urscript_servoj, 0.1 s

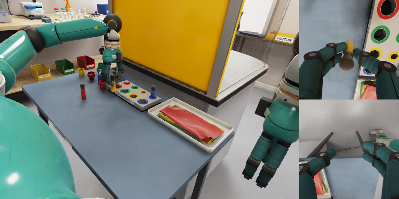R joints 121 96 -62 115 114 -105 -127, 424 -308 190, -1 0 -100, -100 2 1, 49, tips 0 -34 145, 12 33 147, -12 33 147. L joints 106 79 -57 93 -81 103 41, 537 309 112, -4 -2 -100, 100 0 -4, 10, tips 0 14 145, 12 -11 146, -12 -15 147. Torso joints 343. Base. Camera 79 -309 470, 65 57 -50, 68 -73 7
servoj([2.1060, 1.6789, -1.0869, 2.0118, 1.9976, -1.8335, -2.2208]) # right
rq_move(155) # right
set_thumb([0.000, -0.034, 0.145]) # right
set_index([0.012, 0.033, 0.147]) # right
set_middle([-0.012, 0.033, 0.147]) # right
servoj([1.8441, 1.3868, -0.9963, 1.6287, -1.4112, 1.7953, 0.7095]) # left
rq_move(234) # left
set_thumb([0.000, 0.014, 0.145]) # left
set_index([0.012, -0.011, 0.146]) # left
set_middle([-0.012, -0.015, 0.147]) # left
set_torso([0.343])
set_base([0.000, 0.000, 0.0000])

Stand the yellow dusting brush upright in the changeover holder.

servoj([2.1056, 1.6797, -1.0869, 2.0112, 1.9982, -1.8326, -2.2220]) # right
rq_move(154) # right
set_middle([-0.012, 0.034, 0.147]) # right
servoj([1.8884, 1.2620, -1.0192, 1.4580, -1.4768, 1.8119, 0.6562]) # left
rq_move(255) # left
set_thumb([0.000, 0.008, 0.143]) # left
set_index([0.012, -0.007, 0.145]) # left
set_middle([-0.012, -0.008, 0.145]) # left
